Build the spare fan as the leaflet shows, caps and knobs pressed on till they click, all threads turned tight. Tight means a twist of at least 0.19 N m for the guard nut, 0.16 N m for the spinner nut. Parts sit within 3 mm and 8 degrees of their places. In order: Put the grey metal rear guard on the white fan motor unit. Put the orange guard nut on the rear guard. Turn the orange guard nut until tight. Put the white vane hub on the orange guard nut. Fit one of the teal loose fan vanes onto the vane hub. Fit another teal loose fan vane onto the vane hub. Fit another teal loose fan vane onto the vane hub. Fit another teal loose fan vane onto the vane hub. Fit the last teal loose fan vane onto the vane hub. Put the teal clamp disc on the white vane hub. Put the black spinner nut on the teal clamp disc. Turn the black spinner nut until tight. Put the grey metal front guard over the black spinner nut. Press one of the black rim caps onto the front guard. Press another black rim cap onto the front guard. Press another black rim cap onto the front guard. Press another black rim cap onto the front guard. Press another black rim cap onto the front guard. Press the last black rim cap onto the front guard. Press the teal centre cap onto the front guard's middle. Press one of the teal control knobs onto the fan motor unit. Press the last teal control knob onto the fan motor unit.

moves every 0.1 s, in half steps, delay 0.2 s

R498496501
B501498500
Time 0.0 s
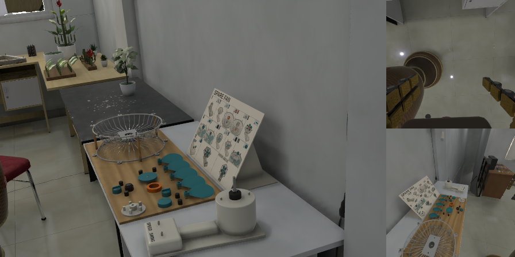C520 R336617574499600500533500406132e274490635

B503493500
R498498501 B507486500
B510478500
B514470500
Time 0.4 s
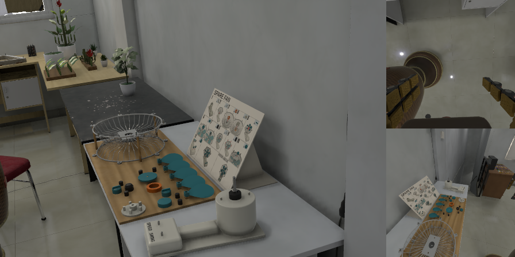C520 R337617573499600500533500406132e275490634

B517463500
B520457500
B522451500
B524446500
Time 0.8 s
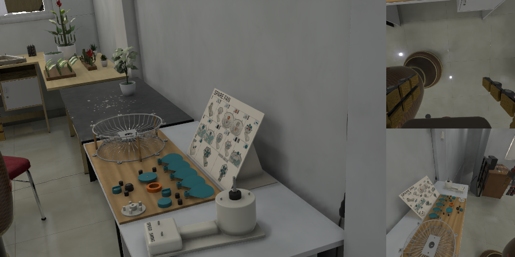C520 R349617561499600500533500406132e287490621

B527441500
B529437499
B530434499
R498498501 B531432500
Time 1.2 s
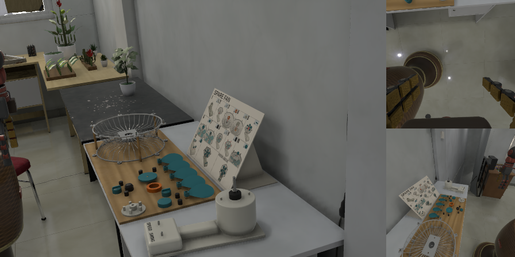C520 R367617542499600500533500406132e305490603

B532431500
B532431500
B531431500
B531432500
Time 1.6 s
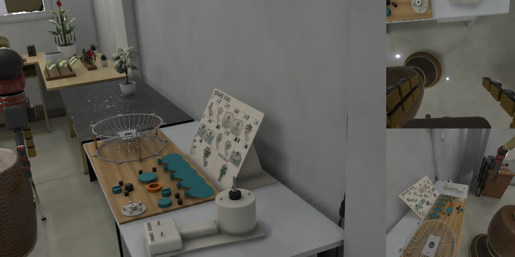C520 R388617520499600500533500406132e326490581

B530434500
B529437500
B527441500
B525446499
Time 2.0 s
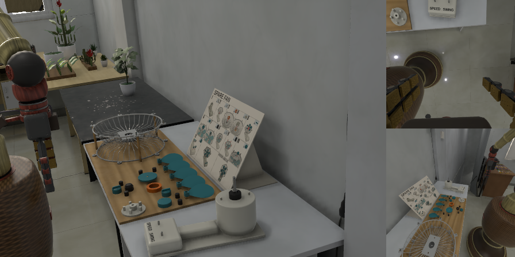C520 R406617501499600500533500406132e341490564

B522451499
B520457500
B517463500
B514470500
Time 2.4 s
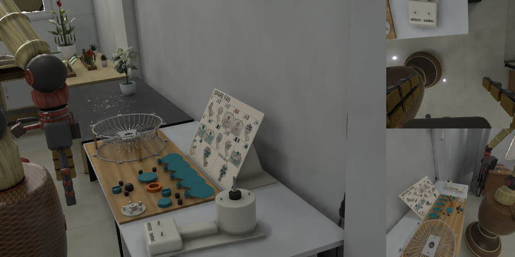C520 R422617484499600500533500405132e358490547

B510477500
B507484500
B504492500
hold
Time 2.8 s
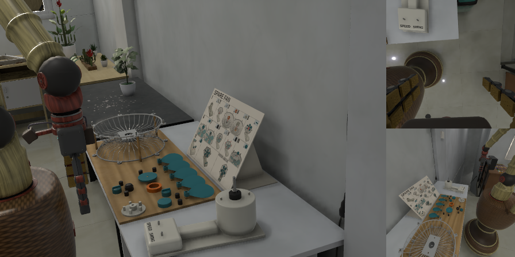C520 R431617474499600500533500405132e369490535

hold
hold
hold
R500480500500498500500
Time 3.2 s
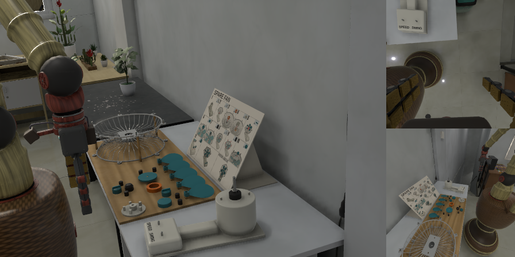C520 R432617474499600500533500405132e369490535

R500458506500496500496
R504440522498494499500
R507438542495490497492
R516440566495486497500
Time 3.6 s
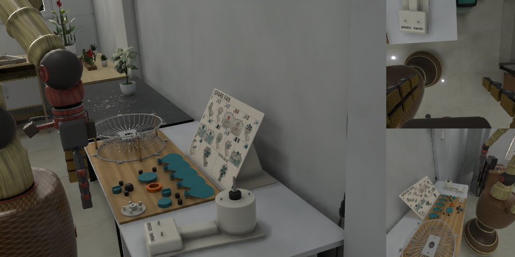C520 R433611475500600499535499406132e367488538

R522446589495482497486
R527454611493478498500
R530462627493476496491
R528468635495476495500
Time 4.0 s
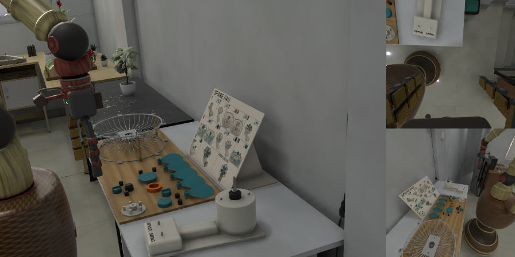C520 R436601489501600495544495410118e360487546

R524476636497476495492
R520482637497476495500
R516486637497476495492
R510488640497476495500
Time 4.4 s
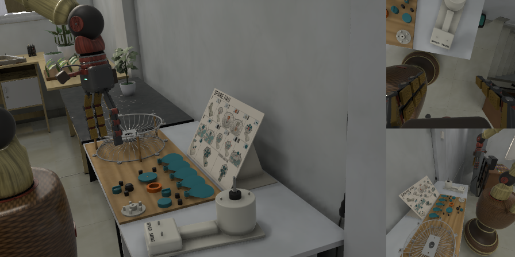C520 R443595519506599489560487421107e346486553

R508492639498476494492
R502496640498476492500
R498500639498476494492
R492500641498476494500
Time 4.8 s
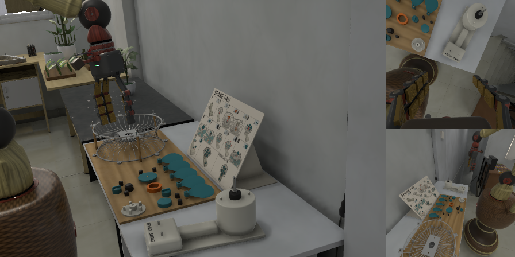C520 R445594547512598486571481432097e339487551

R488504640498476494492
R481506638500476492500
R474508637500476492492
R468508635500476494500
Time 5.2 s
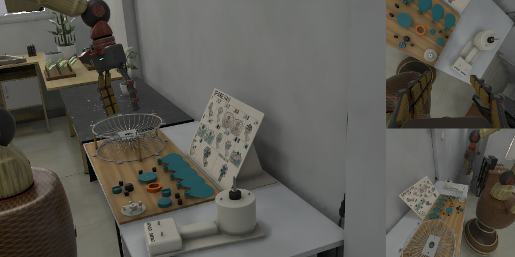C520 R443595576520597485580475446086e341487546

R463512634498476494492
R458516631498476494500
R451518629500474494492
R445518626500474494500
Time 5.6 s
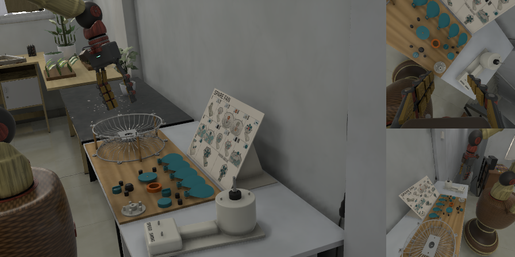C520 R436597603527595485586469460075e348487548

R440518624500476494492
R435522621500476494500
R432526619502476493492
R428528617502476493500
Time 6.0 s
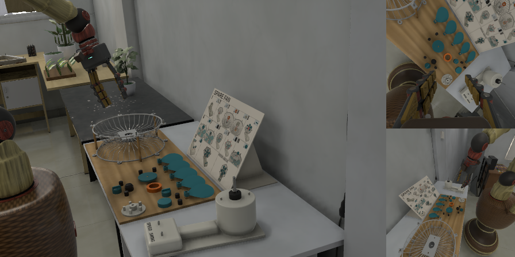C520 R426600626534593488590464474063e353487553

R423528614502476493492
R419532608500474494500
R416534605500474494492
R414536604502476493500
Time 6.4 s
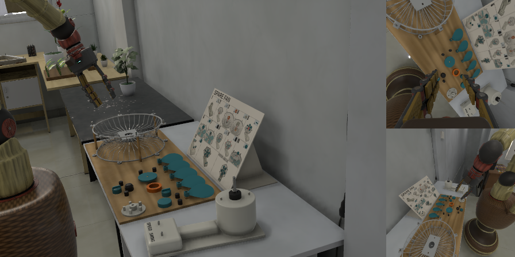C520 R409607652542591495590458491053e357489569

R413540602502476493492
R410546598502476493500
R410548596502474493492
R411554594504474493500
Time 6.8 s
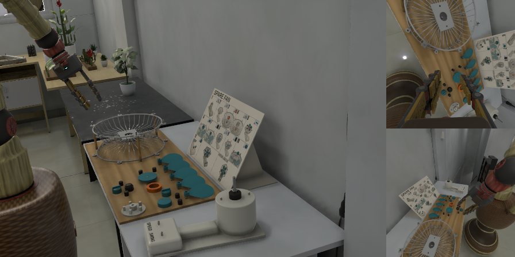C520 R394614671546589501589454504041e355493581

R416562591504476493493
R428570586504476493500
R440574578504478493496
R464570559503482495500
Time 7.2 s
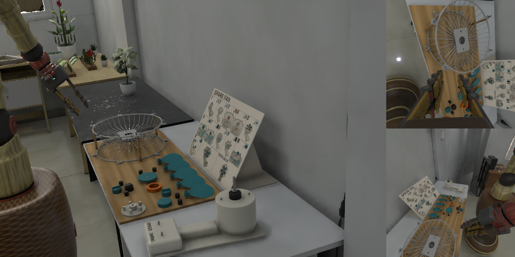C520 R377626690551586510584448518031e349500598

R484560541503486497500
R503548526503488497500
R508542516503490497497
R516538512
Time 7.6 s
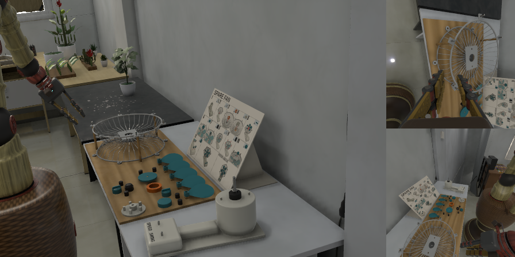C520 R370639702552584517579445526029e344509611

R519536509502496499500
R516524504
hold
hold
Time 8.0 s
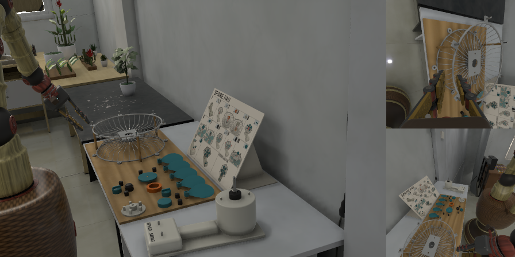C520 R374648704552583520578444529026e345515617

R497496497
hold
hold
hold
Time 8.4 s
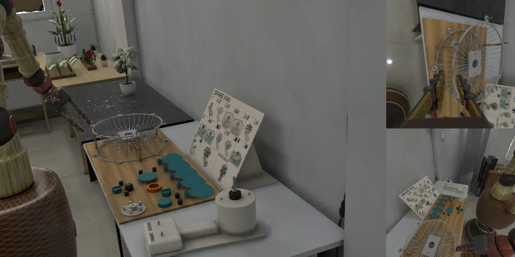C520 R374648704552583520577444529026e345515617

R499494496
hold
hold
hold
R511508501
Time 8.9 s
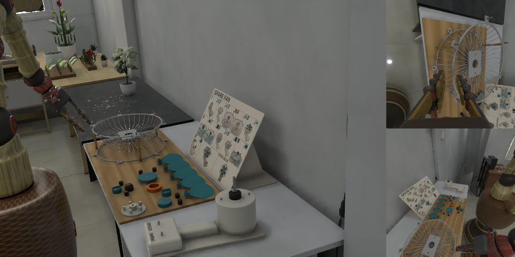C520 R374648704552583520577444529026e345514617

R522522505
R533534508
R536540509
R532538510
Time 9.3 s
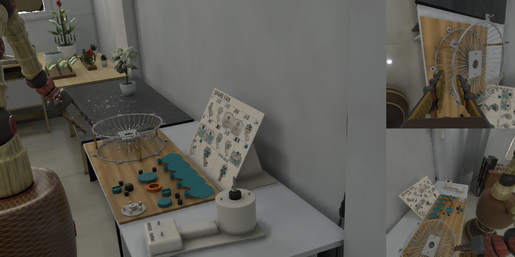C520 R378652705552583520578444529026e347517620

R527538507500498500500
R522532506
R518528504
R511514501
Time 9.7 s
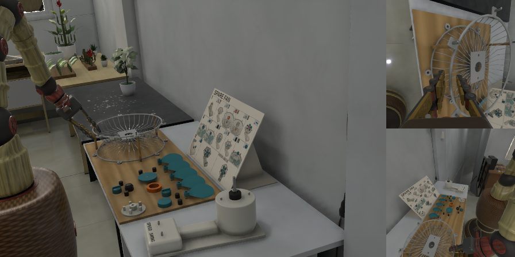C520 R384660708552583520578444530026e350523625

R504502499
hold
R498496499502500499474
hold
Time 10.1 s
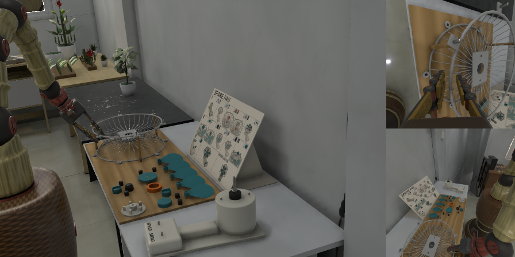C520 R385663708552583520577444530026e351524626

R499496498
hold
hold
hold
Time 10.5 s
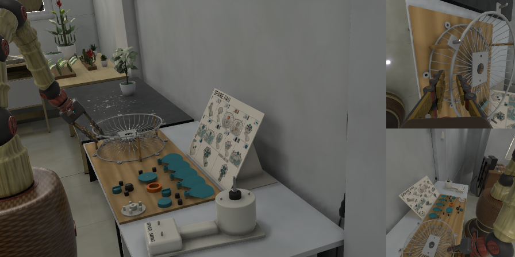C520 R385663708552583521577444530025e351524626

hold
hold
hold
R499496498499500498500
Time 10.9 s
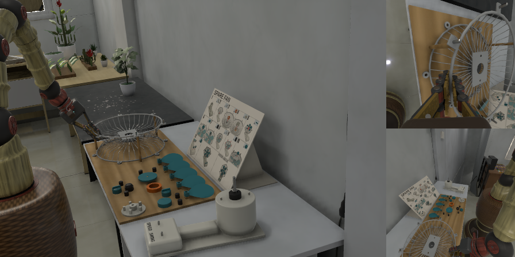C520 R385663708552583521577444530005e351524626

hold
hold
hold
hold
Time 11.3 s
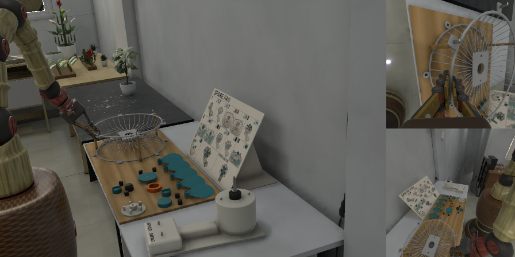C520 R385663708552583520578444530003e351524626

hold
hold
R499494496
hold
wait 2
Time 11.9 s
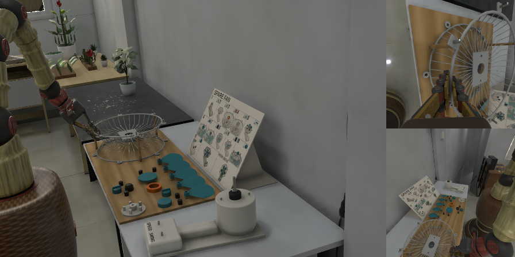C520 R386663708552583520577444530003e351524626

R498476499
R498456499
R498424499502502499500
R499408496500506500500
R505400495499512498500
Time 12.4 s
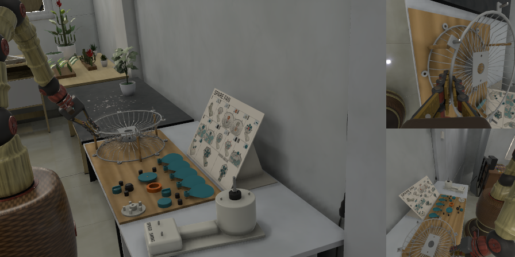C520 R385656708552583520578444530003e351520623

R512410484499518498500
R524420467501524498500
R537422451501526498500
R548430433499528498500
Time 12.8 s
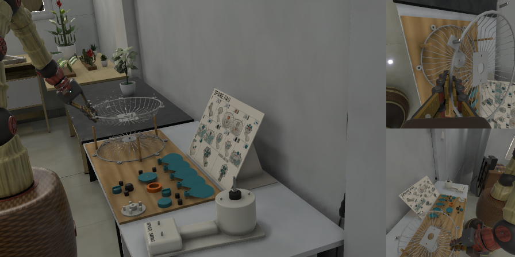C520 R387640707553583515580445522003e351513617

R557436425499530498500
R561446420499532498500
R565452418499532496500
R569460416499532496500
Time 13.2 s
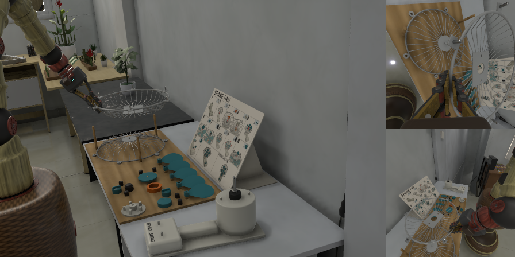C520 R397627693555584504583445505003e354505608

R571466415499532496500
R574470414499532498500
R576472413499532498500
R578476411499532496500
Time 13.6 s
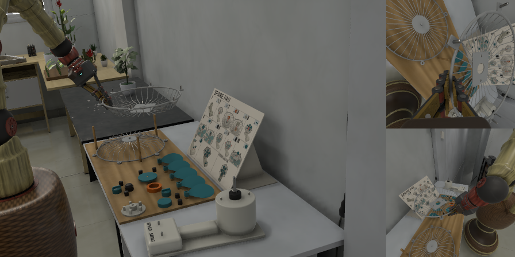C520 R411620677555583492582445487003e359501599

R580478411499530496500
R582482410499530496500
R585484409499532496500
R587488408497532497500
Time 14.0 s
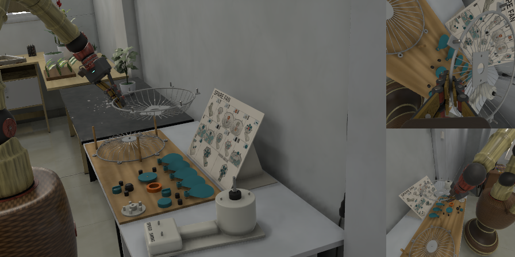C520 R430615657551584479577445467003e366497590

R589490406497532497500
R591492405499530496500
R593494405499530496500
R594496403499532496500
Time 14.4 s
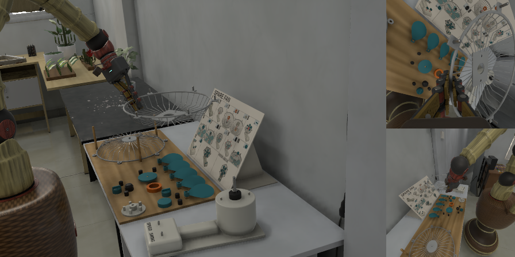C520 R448614639545584468568445451003e372497586

R596498402497532497500
R598504401497530497500
R597506400497530497500
R599510397497532497500
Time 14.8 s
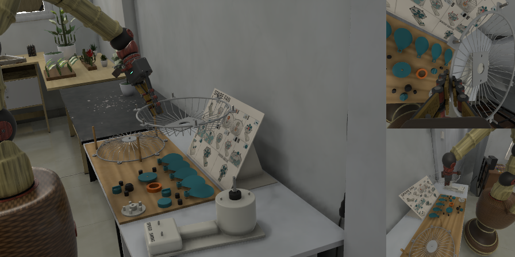C520 R467615620536584459555445437003e382498583

R601514397497532497500
R602522394497530497500
R602528394499530496500
R599538397499530496500
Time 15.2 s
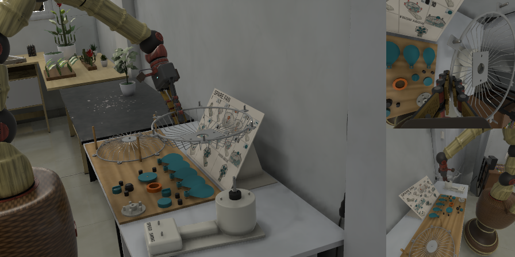C520 R487618599526584452540445427003e396503582

R594548403497528497500
R578558421497524497500
R560566445497520497500
R535574470497514497500
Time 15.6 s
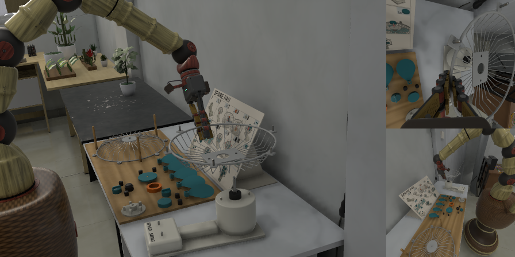C520 R506628581516584448524445420003e414513580

R517578487497508497500
R505568497
R501550498
R499526498
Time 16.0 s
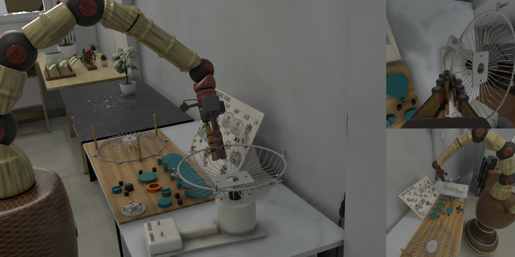C520 R511644577513583446518445419003e424522581

hold
hold
hold
hold
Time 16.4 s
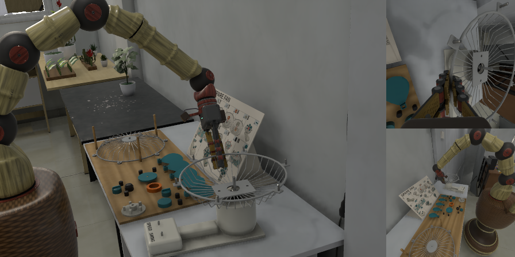C520 R511647577513583446518445419003e425524582

R499496498498502499500
R499498498
hold
hold
hold
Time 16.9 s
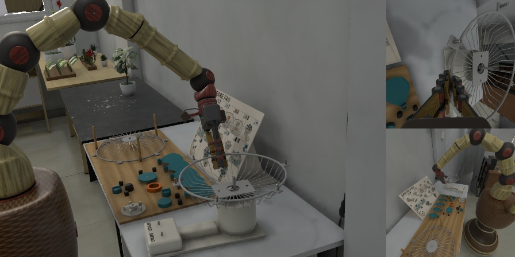C520 R511648577513583446517444419003e425525582

hold
R499498498498498501500
R503502497
R503504497
R503504497
R499504498
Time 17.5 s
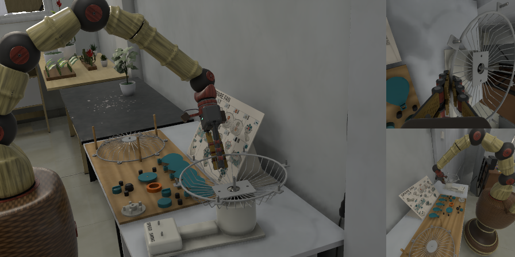C520 R512648577513583446518444419003e426525582

R498506499
R498508499
R499510498
R499510496
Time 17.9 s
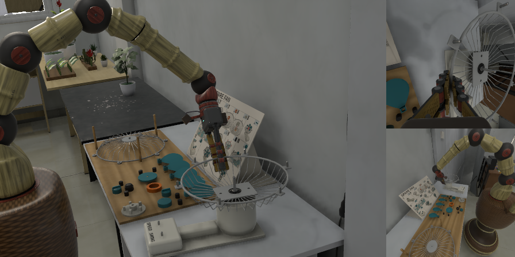C520 R512650577513583445518444419003e427527583

R499506496
R499504496
R499504498
hold
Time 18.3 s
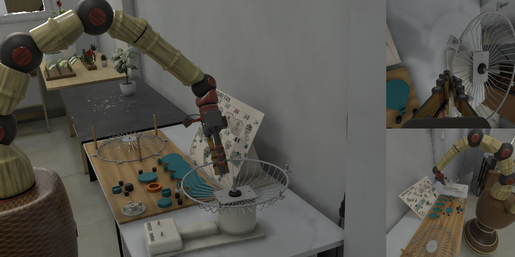C520 R512653577513583446518444419003e427528583

R499498498
hold
hold
hold
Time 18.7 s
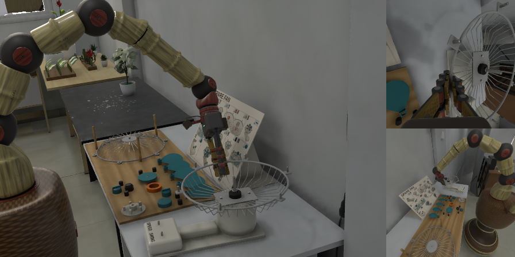C520 R512654577513583446518444419003e428528583

R498496499500500500520
hold
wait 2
R499498498
hold
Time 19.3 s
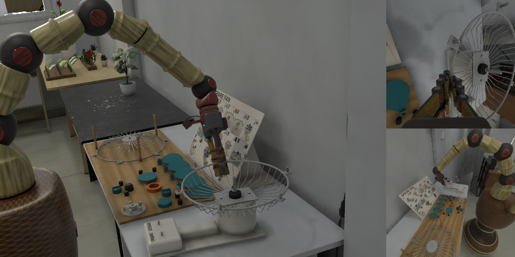C520 R512654577513583446518444419008e428528583

hold
hold
hold
hold
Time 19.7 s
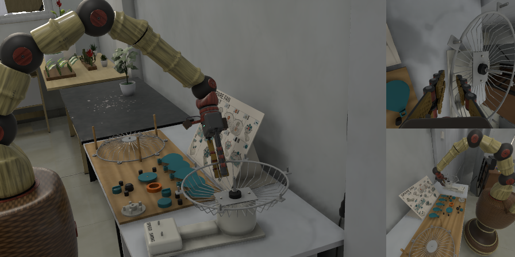C520 R512654577513583446518444419026e428528583

R495482505
R494468516
R491448529
R488444534
R487450530502494501500
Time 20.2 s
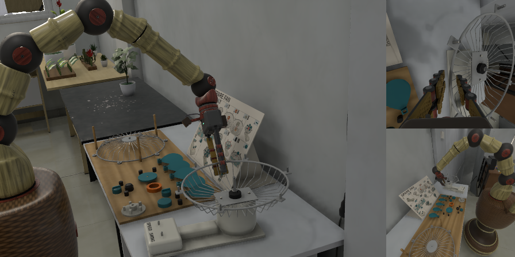C520 R512650579513583446518444419026e426526584

R484464525507486502506
R462474529512472505500
R437478542516458506513
R407488556519444509500
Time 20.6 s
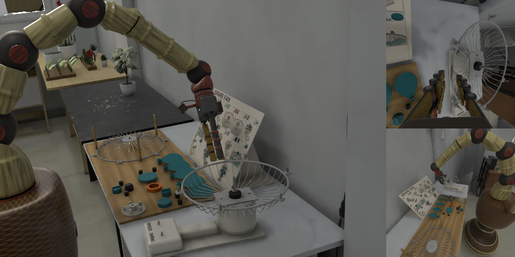C520 R509641586516585449524447419026e419519584

R390500560523436515516
R382516560524430519500
R381526559523428523507
R382538556519428526500
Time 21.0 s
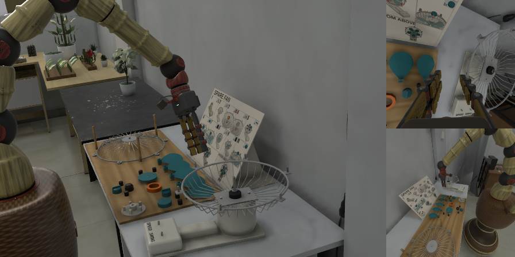C520 R490640597526592470558460429047e400506579

R384546556515430527510
R389560550512430528500
R400568543510432528507
R425568530507442525500
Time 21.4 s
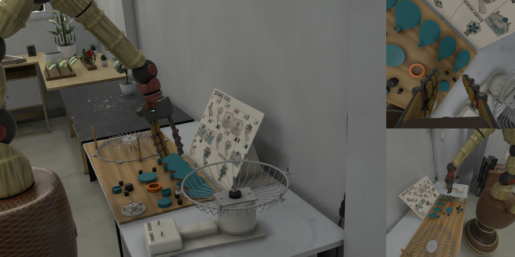C520 R466649609519598492591479464060e393502578

R449560520503456520500
R470550510502468516500
R483542505501476512503
R492538500502484508500
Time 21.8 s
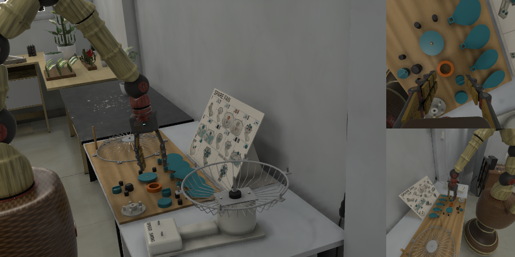C520 R453660615507600499600493497063e397505581

R496538499501490504500
R498524499501494502500
R498508499
hold
